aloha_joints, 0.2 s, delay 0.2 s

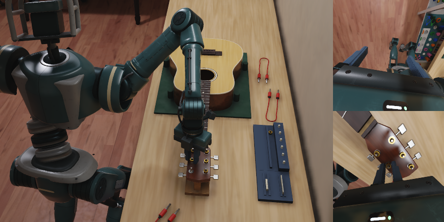R joints 149 37 54 123 -125 -62 -149, -96 -512 111, 0 0 -100, -29 -96 0, 19. L joints -3 133 40 103 -38 106 -142, 308 281 344, 0 0 -100, 0 -100 0, 110. Torso joints 262. Base. Camera -1027 -720 1119, 73 23 -65, 28 -96 -2
[-0.052, 2.317, 0.705, 1.803, -0.662, 1.842, -2.472, 1.00, 2.597, 0.644, 0.943, 2.139, -2.190, -1.090, -2.597, 0.17, 0.262, 0.000, 0.000, 0.000]

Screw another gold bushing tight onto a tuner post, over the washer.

[-0.052, 2.318, 0.706, 1.803, -0.661, 1.842, -2.472, 1.00, 2.583, 0.652, 0.944, 2.139, -2.179, -1.101, -2.549, 0.00, 0.262, 0.000, 0.000, 0.000]
